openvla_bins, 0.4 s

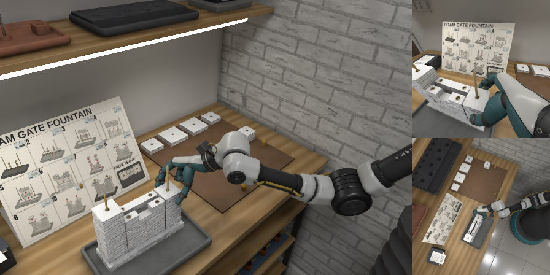R -101 148 905, -49 87 10, -69 -45 57, 65, tips 15 5 124, 24 86 126, 6 85 125, -10 42 57, -22 41 51. Base. Camera 1575, 6 -83 -56

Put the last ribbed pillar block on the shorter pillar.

134 120 129 128 128 128 177 128 135 128 128 127 128 128 125 128 128 126 133 128 127 133 128 128 128
